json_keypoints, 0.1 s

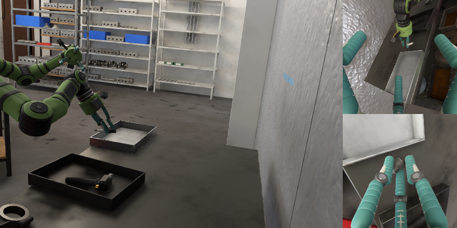R 530 -268 99, 53 -22 -82, 76 -31 57, 21. L 487 89 325, -21 -97 -12, -94 23 -26, 102. Camera 101 -1397 482, 52 82 -25, 85 -52 9
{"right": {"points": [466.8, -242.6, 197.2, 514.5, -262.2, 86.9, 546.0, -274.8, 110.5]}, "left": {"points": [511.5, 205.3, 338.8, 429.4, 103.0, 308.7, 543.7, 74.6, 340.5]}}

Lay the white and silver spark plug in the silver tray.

{"right": {"points": [506.9, -217.7, 212.1, 566.3, -234.6, 108.7, 581.9, -239.1, 120.4]}, "left": {"points": [512.0, 205.9, 338.4, 429.9, 103.5, 308.4, 544.2, 75.2, 340.1]}}
